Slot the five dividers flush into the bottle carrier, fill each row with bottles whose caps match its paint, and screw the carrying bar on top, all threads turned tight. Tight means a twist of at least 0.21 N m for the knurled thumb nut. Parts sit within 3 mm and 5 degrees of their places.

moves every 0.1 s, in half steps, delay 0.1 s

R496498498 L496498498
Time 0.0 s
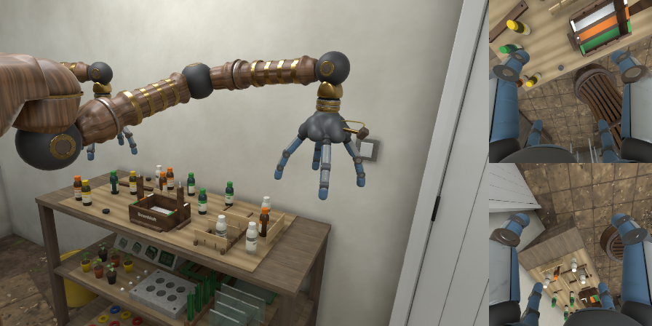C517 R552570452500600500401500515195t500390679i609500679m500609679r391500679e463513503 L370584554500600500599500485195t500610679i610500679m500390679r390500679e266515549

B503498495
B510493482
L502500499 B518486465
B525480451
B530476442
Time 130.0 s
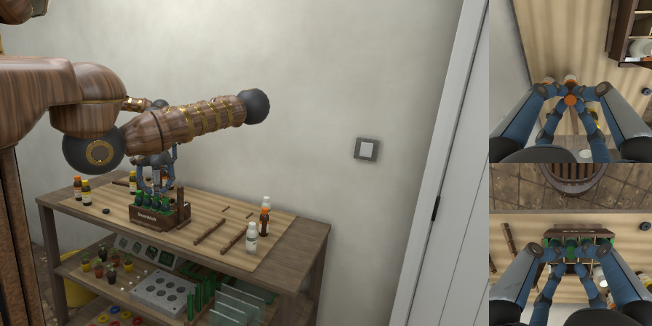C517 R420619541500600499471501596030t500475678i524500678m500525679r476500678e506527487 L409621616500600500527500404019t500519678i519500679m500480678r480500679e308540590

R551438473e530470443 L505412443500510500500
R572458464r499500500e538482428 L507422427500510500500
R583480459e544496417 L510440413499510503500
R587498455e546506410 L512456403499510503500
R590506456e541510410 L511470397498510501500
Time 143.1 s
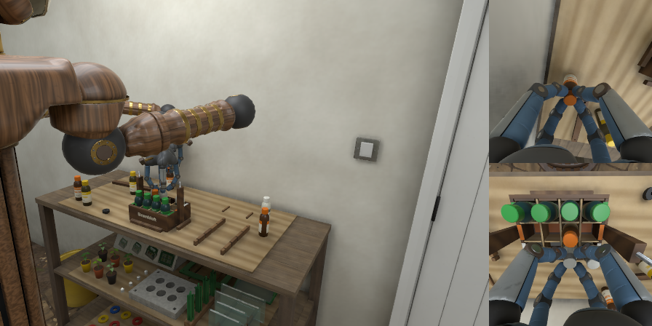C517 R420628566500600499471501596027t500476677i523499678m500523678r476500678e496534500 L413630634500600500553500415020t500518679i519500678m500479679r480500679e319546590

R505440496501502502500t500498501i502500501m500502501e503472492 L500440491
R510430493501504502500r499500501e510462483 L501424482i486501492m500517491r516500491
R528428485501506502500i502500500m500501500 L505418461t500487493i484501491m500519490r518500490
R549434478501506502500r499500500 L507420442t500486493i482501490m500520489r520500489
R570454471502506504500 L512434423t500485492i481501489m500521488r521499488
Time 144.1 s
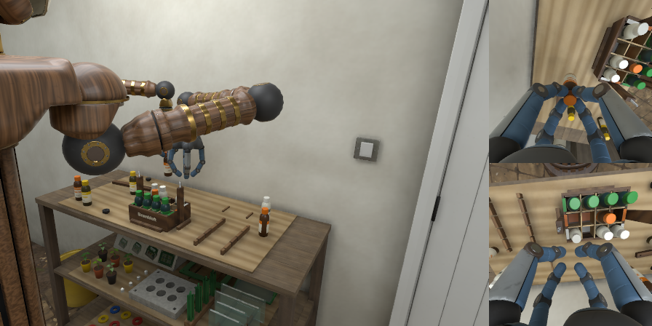C517 R449608555496600502480498598031t500474678i526499679m500525679r474500679e513523474 L418601603500600501553501415019t500518679i519500678m500479679r480500679e313528588

R595512463500506500500 L512478399
R595512463500506500500 L514478398
R593512463501506502500e527518431 L514476398
R593512463501506502500e522510431 L512476399
R593510463500506500500e518514437 L510478399
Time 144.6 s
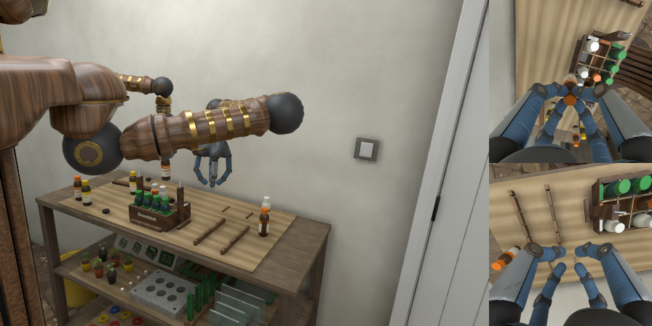C517 R473611547494600503485496599031t500474678i526499679m500525679r474500679e523527452 L421596578500600501553501415019t500518679i519500678m500479679r480500679e317522587

R593510463500506500500e515518441 L509480402
R593510463501506502500e513516440 L509486417
R593512463501506502500e510514443 L507498436
R591512464500506500500e508516448 L504516459
R591510464500506500500e506518458 L499528478
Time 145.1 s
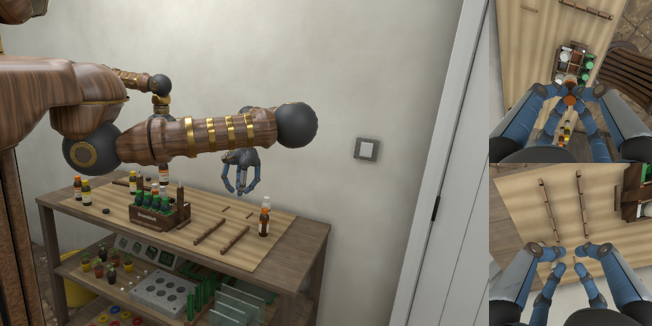C517 R503615535492600504491495600031t500474678i526499679m500525679r474500679e528530432 L425593552500600501553501415019t500518679i519500678m500479679r480500679e325518586

R588510466500506500500e505518461 L497520493
R582510468500504500500e503514466
R565508474500504500500e501510478
R546504480500504500500
R522500490
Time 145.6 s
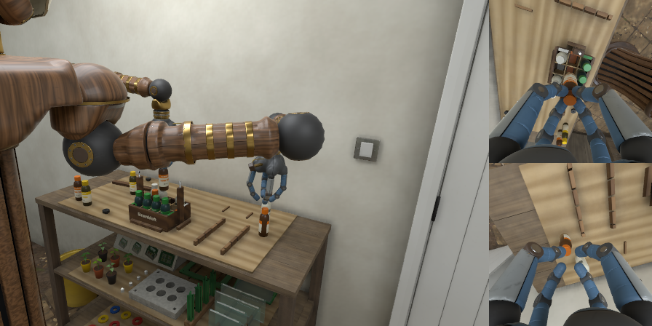C517 R526618527490599505496495600031t500474678i526499679m500525679r474500679e529534420 L425596551500600500553500415019t500518679i519500678m500479679r480500679e326520586

hold
hold
Lm500522487
L497498497
hold
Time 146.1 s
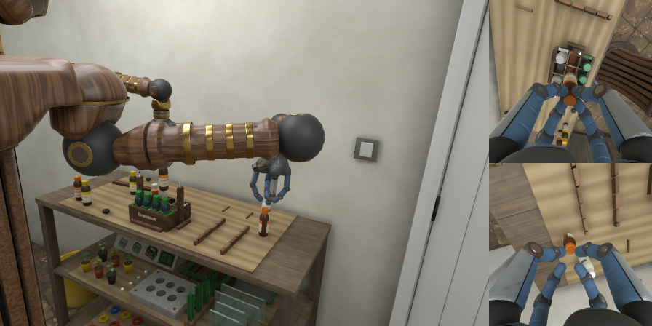C517 R527619526491599505496495600031t500474678i526499679m500525679r474500679e529535419 L425597551500600500553500415019t500518679i519500678m500479679r480500679e326520586

R496496500 L495498498
hold
hold
R496496500 L496498500
hold
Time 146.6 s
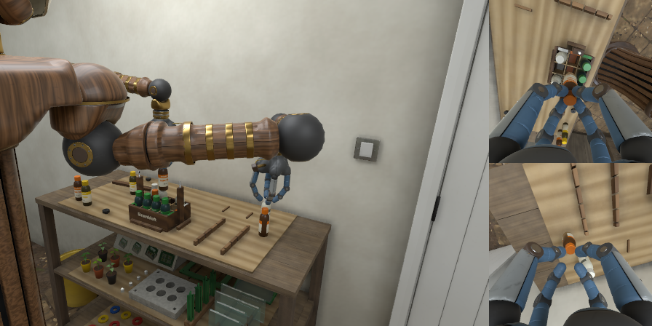C517 R527618527491599505496495600031t500474678i526499679m500525679r474500679e529535419 L424597551500600500553500415019t500518679i519500678m500479679r480500679e326520586

hold
R495522498t500498500i502501500m500503500r498500500 L499512498501500502500
R493546499 L499528498
R493546499 L499542498
R493534499e501520508 L497550499
R494524501e501512506 L496550500502502499500
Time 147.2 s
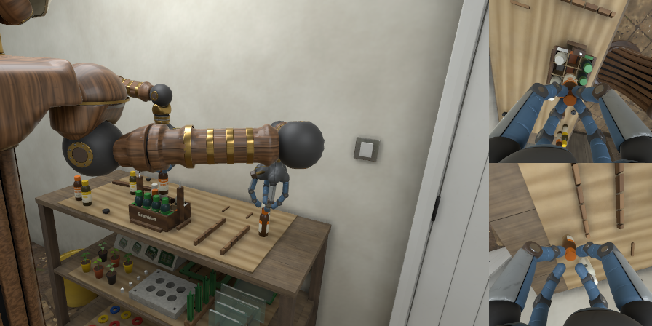C517 R526626526490599504496495600036t500472678i528500679m500528679r472500679e529539420 L425603551499600500553501415019t500518679i519500678m500479679r480500679e327523586

R494518501e500510511 L495546498
R495510498 L497536497
R496502500 L497528499
L497530499
L497538499
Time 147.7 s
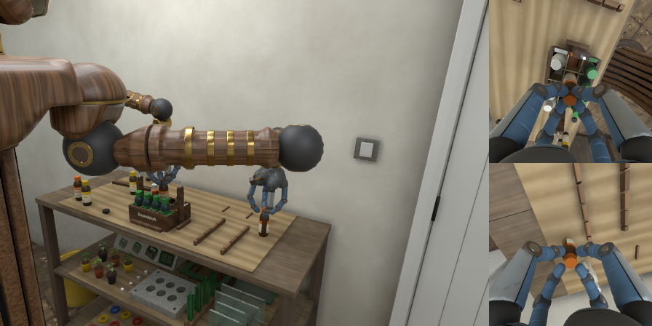C517 R526631527491599505496495600036t500472678i528500679m500528679r472500679e529541420 L424615551499600501552501415019t500518679i519500678m500479679r480500679e329529587

L498544501
L497546499
L497538499
L497524499
L495510498
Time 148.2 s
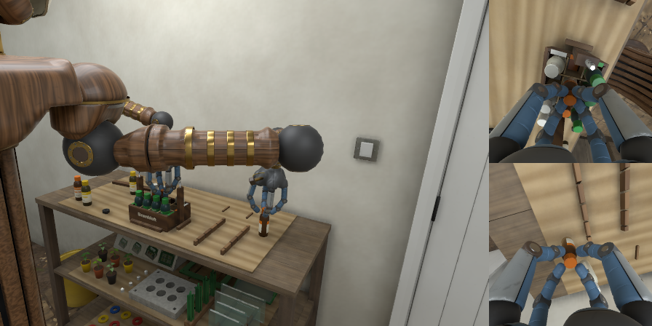C517 R526631527491599505496495600036t500472678i528500679m500528679r472500679e529541421 L425627551499600501552501415019t500518679i519500678m500479679r480500679e330536588

hold
L497498499
hold
hold
hold
hold
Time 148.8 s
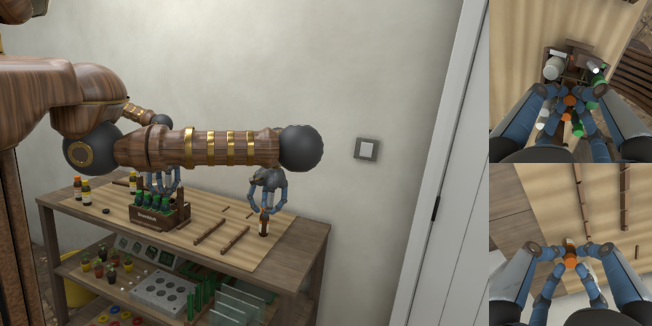C517 R526631527491599505496495600036t500472678i528500679m500528679r472500679e529541421 L424629551499600501552501415019t500518679i519500678m500479679r480500679e330537588

hold
L498498501
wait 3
Rt500505500i495500500m500495500r506500500 Lt500493496i491500495m500511494r511499495
Rt500510500i489500500m500489500r511500500 Lt500501500i499500500m500501500r501500500
Rt500511500i488500500m500488500r512500500 Li501500500m500499500r499500500
Rt500502499i496500498m500496498r504500498 Lt500501500i501500500m500499500r499500500
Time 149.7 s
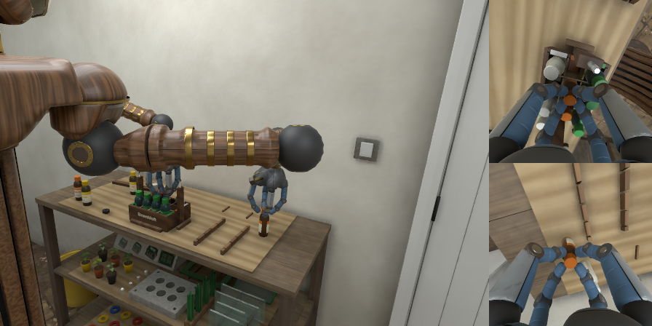C517 R526631527491599505496495600027t500477679i524500679m500524679r477500679e529541421 L425628551499600501552501415021t500519679i520500679m500478679r479500679e330537588

Rt500505496i491500494m501491494r510500494 Lt500501499i502500499m500498499r498500499
Rt500510493i485500490m501484489r517501489 Lt500502499i502500499m500498499r498500499
Rt500512494i482500490m500482490r519501489 Lt500506500i505500500m500495500r495500500
Rt500511494i483500491 Lt500505500m500496500
Li502500500m500498500
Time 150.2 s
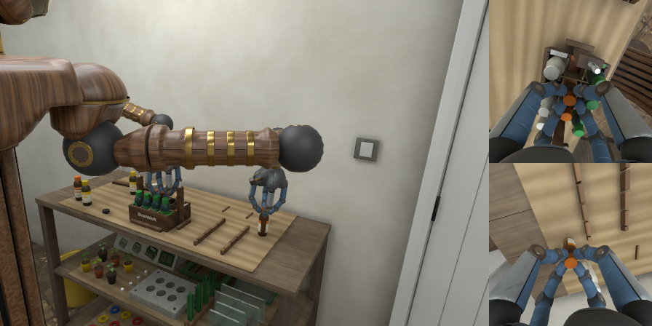C517 R526631527491599505496495600020t500480678i520500678m500520678r480499678e529541421 L425629551499600501552501415028t500523679i523500678m500475679r476500678e330537588

Li501500500m500501500r499500500
R497488499i484499491 L497488499
R497472499 L497468499
R496450500502498499500 L496446500500496500500
R493430499500496500500e498468505 L492430501498492501500r501500500
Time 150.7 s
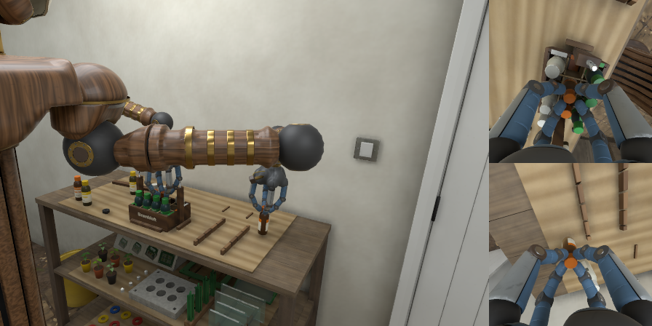C517 R526628527491599505496495600020t500481678i520500678m499520678r480499678e529540420 L425625551499600501552501415032t500526679i526500678m500474679r473500679e329535588

R485416500500496500500t500512493i483499490m501482490r519501488e497456508 L480418504497490499500e473466499
R476406504500494500500e494452511 L463412514497488499500e452464501
R462404508499492498500e494452516 L442422523496486500500e435468500
R449408509499492498500e492454521 L423442529496484500500e418478501
R436420513500492500500e492458526 L411470535496484500500e403490499
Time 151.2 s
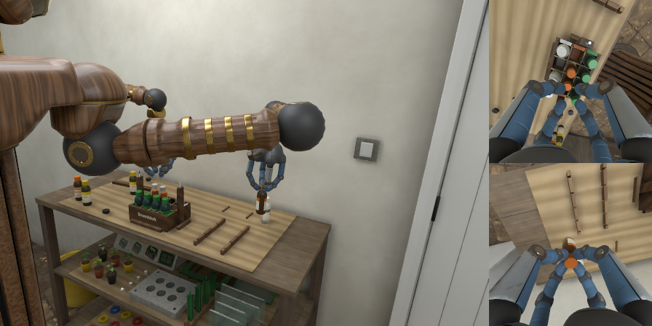C517 R521606528491600505491494599020t500481677i520500678m499520678r480499678e528527420 L417604554500600499561499421032t500526679i526500678m500474679r474500679e318524588

R426430515498492501500e491462530 L401494539496486502500e395500496
R416442517498494501500e491468539 L400508540498488501500
R410454518500494500500e492474541 L401516539498488501500
R403466519500492500500e491478545 L401520539496488502500
R401474517500492500500e489480551 L401522539496488502500
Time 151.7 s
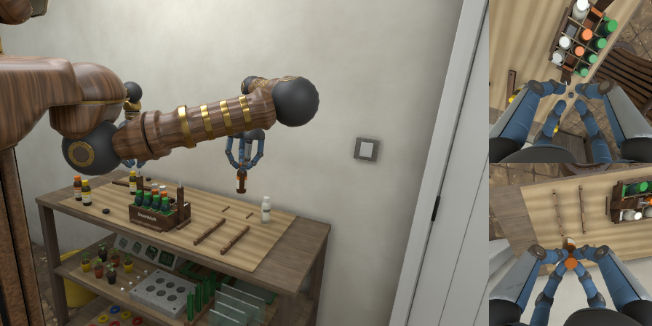C517 R500588532492600504485495599020t500481677i520500678m499520678r480499678e525516427 L391602565501600496571496430032t500526679i526500678m500474679r474500679e287524585

R399478518498494501500e488484558 L401522537498490501500
R400480520498494501500e486484563 L401520537498490501500
R401482519500494500500e484486564 L401518537498488501500
R401484517500494500500e481484565 L403520538498488501500
R401484518501494502500e484506573 L403520538498490501500
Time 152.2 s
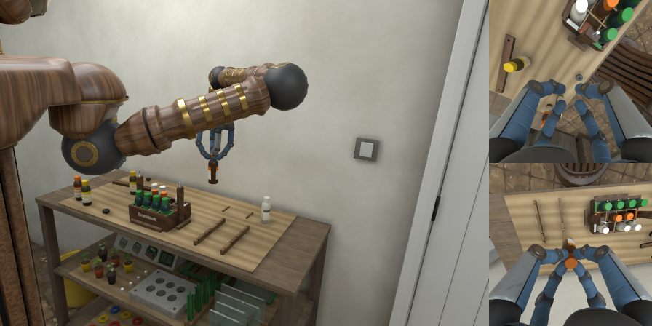C517 R475583538493600503479496598020t500481677i520500678m499520678r480499678e521509441 L366607575502600494577494437032t500526679i526500678m500474679r474500679e258529575

R400482520501494502500e486526578 L403520538498490501500
R403484519500494500500 L405520537499490503500
R405486518500494500500 L405520537499488503500
R417498515e472494565 L404518536498488501500
R437518510501496502500e477502552 L408518534498490501500
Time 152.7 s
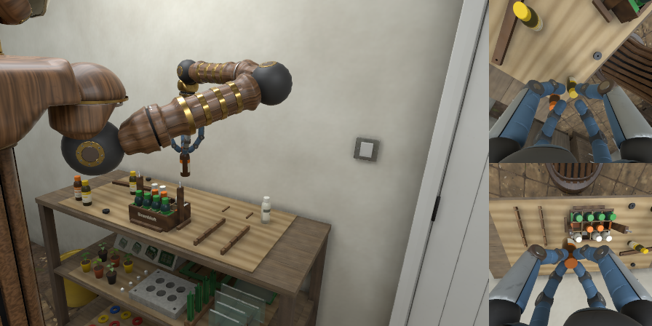C517 R444578544493600502473496596020t500481677i520500678m499520678r480499678e515509461 L336614587503600492584493447032t500526679i526500678m500474679r474500679e236533560

R460542504 L422516530499492503500
R482564499 L442512521499494503500
R497570497 L466504513501496502500
R501558497e503530512 L488500503501498502500
R501536497e500516509 L499498498
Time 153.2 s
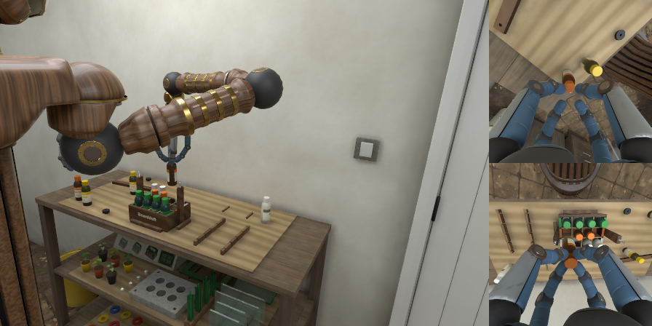C517 R434591546493600502471496596020t500481677i520500678m499520678r480499678e513515471 L317618595503599490588492453032t500526679i526500678m500474679r474500679e225536549

R500512496
R500500496
hold
L501498497
hold
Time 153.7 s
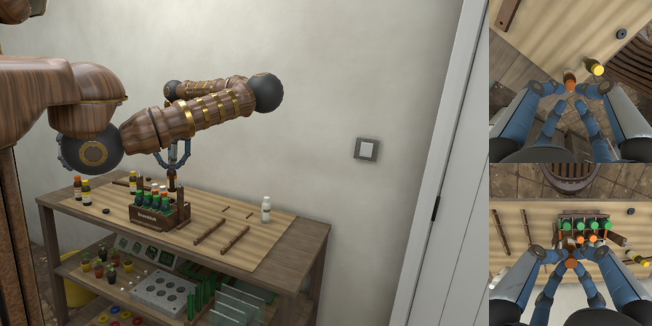C517 R434596546493600502471496596020t500481677i520500678m499520678r480499678e513517471 L316618595503599490588493453032t500526679i526500678m500474679r474500679e225535549

hold
R505500496 L505498496
R507500495
hold
hold
hold
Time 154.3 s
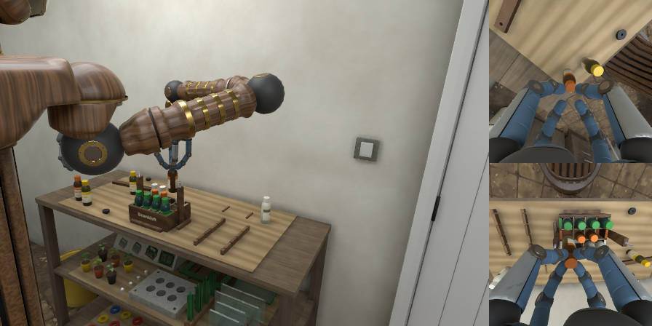C517 R435597546493600502471496596020t500481677i520500678m499520678r480499678e513517471 L317619595503599490588493453032t500526679i526500678m500474679r474500679e225535550

R499512498498500501500 L502522495t500502500i502500500m500498500r498500500
R498526496496500502500 L504544494
R498540496 L504544494
R501548497e500524511 L502532495
R501552497e500526511 L501526493
